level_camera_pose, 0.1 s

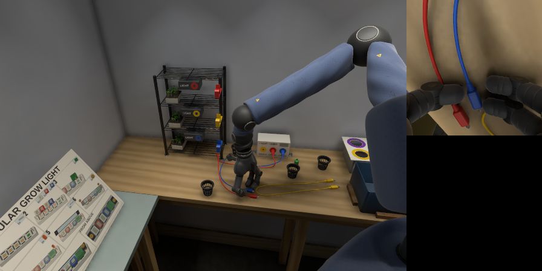R 142 816 811, 10 99 -8, 68 -1 73, 23, tips 0 -23 159, 15 22 160, -15 22 160. Base. Camera 820, -3 55 84, 100 5 0
R536704453510599492568499573023t500500500i500500500m500500500 B500500500

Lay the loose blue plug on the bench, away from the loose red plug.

R536705452510599491569500573014t500504500i500495501m500494500
